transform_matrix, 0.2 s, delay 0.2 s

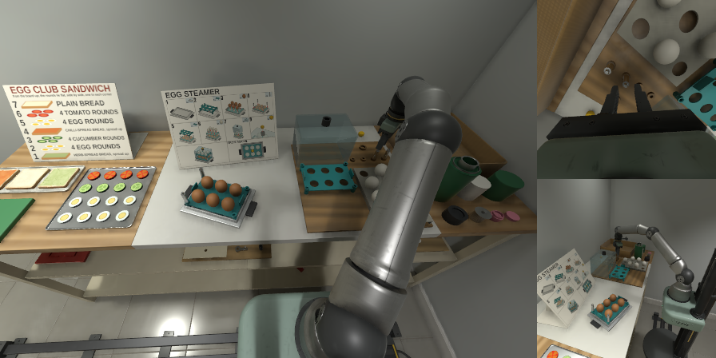R 630 -329 96, 1 0 -100, -70 72 0, 28. Base. Head -2 49. Camera 10 147 627, 65 -3 -76, -4 -100 0
matrix: -0.716 -0.698 0.005 0.630 -0.698 0.716 -0.001 -0.329 -0.003 -0.004 -1.000 0.096; gripper: 0.028
base: 0.000 0.000 0.000
head: -0.042 0.860

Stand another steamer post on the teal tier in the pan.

matrix: -0.716 -0.698 -0.003 0.630 -0.698 0.716 0.000 -0.330 0.002 0.002 -1.000 0.066
head: -0.044 0.860
